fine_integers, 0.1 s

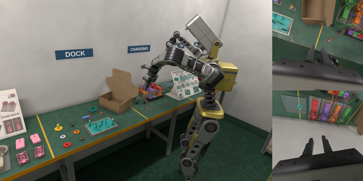R 376 -521 1212, 42 -10 -90, 26 97 1, 29. L 459 72 1049, 30 -18 -94, -54 -84 -1, 20. Base. Camera 292 1200 1507, 19 -90 -40, -97 -23 5
37603,-52119,121214,3515,26773,-700,2892,45915,7180,104883,28813,-8384,5269,1986,0,0,0

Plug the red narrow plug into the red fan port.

37610,-52131,121202,3513,26774,-689,2892,46121,2785,100910,28131,-10777,4093,1986,-9,0,1
